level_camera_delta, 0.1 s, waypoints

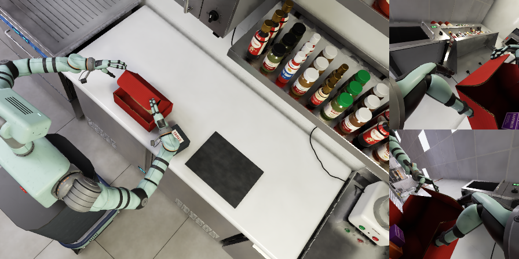R 24 1383 708, -25 36 90, -30 -91 28, 81, tips 13 -11 103, 18 89 104, 4 91 105. L -155 1338 868, 83 55 -4, -55 83 -6, 81, tips 13 10 103, 18 -88 105, 4 -89 105. Base. Camera 1575, 14 91 40, 99 -16 0

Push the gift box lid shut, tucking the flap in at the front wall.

R500501500500500501500t501501500i500500500m499495500 L509480498480483519499t500499500i500498500m500500500 B500501500
